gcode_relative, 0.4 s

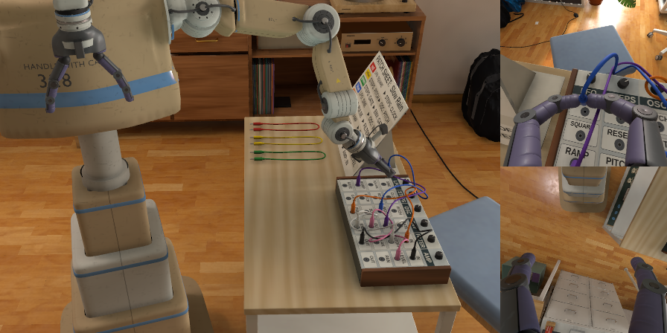R 284 11 1239, 0 0 -100, 0 100 0, 126, tips 0 -74 146, 0 74 147. L 164 767 839, 2 73 -69, 100 -3 0, 5, tips 0 11 129, 0 -11 130. Base. Camera 1285 45 1732, -79 22 -57, 28 96 -2

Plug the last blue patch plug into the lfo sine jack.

T2 G91 G1 X0.7 Y-7.1 Z-14.8 A-4.4 B1.0 C-0.1 S0.0
